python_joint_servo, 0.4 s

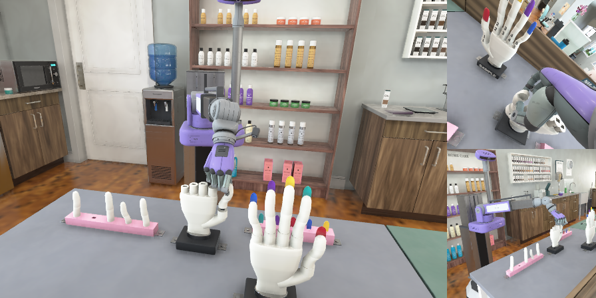R joints -8 96 191 -10 -60 22, 826 98 973, 1 5 -100, 98 -19 0, 2, tips 18 32 104, 18 64 106, 7 33 70, -8 29 64, -17 31 56. Torso joints 600. Base. Camera 1468 64 1317, -95 3 -32, 2 100 3
arm.servo_j([-0.140, 1.680, 0.191, -0.181, -1.055, 0.392])
arm.gripper.move(0.002)
arm.move_thumb(0.018, 0.032, 0.104)
arm.move_index(0.018, 0.064, 0.106)
arm.move_middle(0.007, 0.033, 0.070)
arm.move_ring(-0.008, 0.029, 0.064)
arm.move_little(-0.017, 0.031, 0.056)
torso.move(0.600)
base.move(0.000, 0.000, 0.000)

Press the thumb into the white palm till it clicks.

arm.servo_j([-0.146, 1.669, 0.190, -0.207, -1.043, 0.431])
arm.gripper.move(0.000)
arm.move_thumb(0.018, 0.040, 0.099)
arm.move_index(0.020, 0.053, 0.100)
arm.move_middle(0.007, 0.032, 0.070)
arm.move_ring(-0.009, 0.029, 0.063)
arm.move_little(-0.016, 0.031, 0.057)
